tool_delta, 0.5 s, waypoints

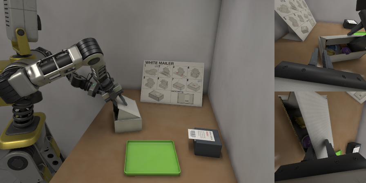R -87 519 972, 50 86 8, 85 -51 14, 32. L -179 516 1119, 92 40 -1, -9 18 -98, 16. Base. Camera 641, 0 41 91, 100 1 0

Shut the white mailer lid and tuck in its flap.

R498478508509501500520 L514476525464464543497 B500500500
